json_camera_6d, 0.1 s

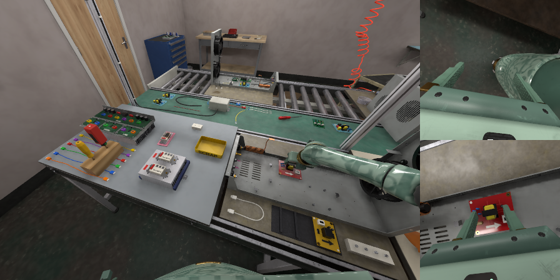R 435 125 736, 12 36 93, 95 23 -21, 56. L -328 577 550, 9 39 91, 97 15 -17, 110. Base. Head -2 45. Camera 1471, 0 -71 -71
{"right": {"position": [0.435, 0.125, 0.736], "rotation": [0.286, -0.906, 0.312, 0.951, 0.226, -0.213], "gripper": 0.056}, "left": {"position": [-0.328, 0.577, 0.550], "rotation": [0.205, -0.907, 0.369, 0.974, 0.153, -0.166], "gripper": 0.110}, "base": [0.000, 0.000, 0.000], "head": [-0.034, 0.784]}

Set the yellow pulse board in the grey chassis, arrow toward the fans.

{"right": {"position": [0.437, 0.132, 0.702], "rotation": [0.286, -0.905, 0.313, 0.951, 0.227, -0.212], "gripper": 0.056}, "left": {"position": [-0.328, 0.578, 0.550], "rotation": [0.205, -0.907, 0.368, 0.974, 0.153, -0.166], "gripper": 0.110}, "base": [0.000, 0.000, 0.000], "head": [-0.034, 0.784]}
